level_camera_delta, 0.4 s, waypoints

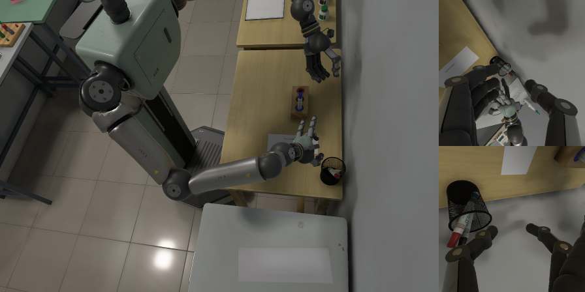R 160 1016 480, 57 71 40, -17 -38 91, 44, tips 0 -32 145, 23 102 129, 0 30 147, -23 102 129. L 212 874 686, 33 69 -65, 58 -69 -44, 40, tips 0 30 145, 23 -28 147, 0 -28 147, -23 -28 146. Base. Camera 1180, -17 88 45, 98 19 0

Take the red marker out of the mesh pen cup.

R520514382521524497501t500500500i500500501m500500500r500501500 L500500500500500500501t500500500i500499500m500500500r500501500 B500500500
